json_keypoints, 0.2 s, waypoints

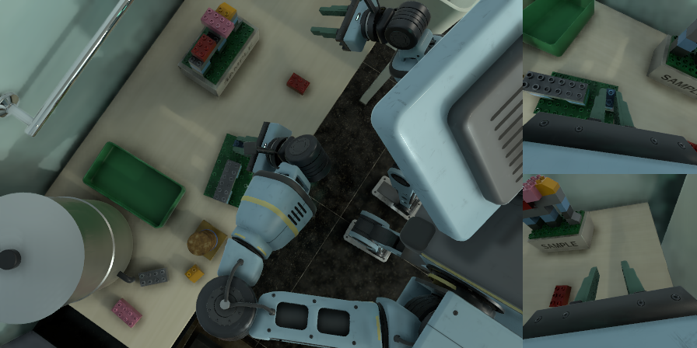R 548 -187 81, 80 15 -58, 18 -98 0, 41. L 540 153 68, 68 17 -72, 24 -97 0, 14. Base. Camera 409 249 1014, 6 -7 -100, -83 -56 -1
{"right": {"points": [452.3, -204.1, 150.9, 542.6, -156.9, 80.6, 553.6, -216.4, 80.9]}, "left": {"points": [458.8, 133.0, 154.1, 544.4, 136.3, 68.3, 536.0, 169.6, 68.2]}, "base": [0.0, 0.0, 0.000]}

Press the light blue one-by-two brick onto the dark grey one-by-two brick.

{"right": {"points": [452.9, -204.0, 150.9, 543.2, -156.8, 80.6, 554.2, -216.3, 80.9]}, "left": {"points": [460.1, 132.9, 158.9, 543.5, 143.8, 72.8, 538.6, 163.2, 72.8]}}
